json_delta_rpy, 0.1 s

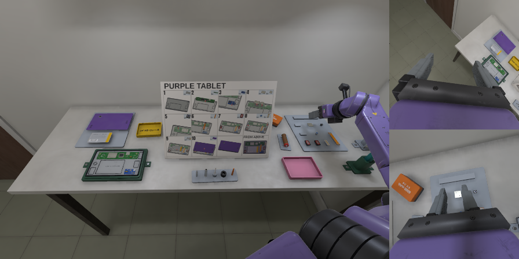R 423 -784 78, 58 -25 -77, -41 -91 -1, 37. L 461 410 353, 62 16 -77, 24 -97 0, 94. Base. Head -26 46. Camera 123 -35 600, 63 -30 -72, -43 -90 0

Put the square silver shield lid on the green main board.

{"right": {"position": {"x": 0.3, "y": -0.3, "z": -5.1}}}
